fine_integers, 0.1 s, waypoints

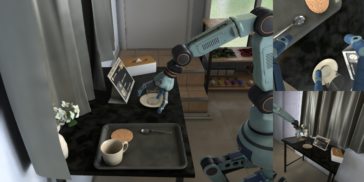R 521 -55 126, 48 -9 -88, 26 -94 24, 124, tips 0 -70 146, 60 35 147, -60 35 147. Base. Camera 719 912 725, -11 -87 -49, -99 15 -3
52076,-5480,12614,28464,4700,6983,12374,0,-7037,14647,6011,3477,14653,-6035,3509,14663,0,0,0

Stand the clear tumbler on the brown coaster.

50214,-14374,15547,28539,4580,6766,12307,0,-6972,14632,6018,3465,14666,-6077,3549,14667,-3,1,0
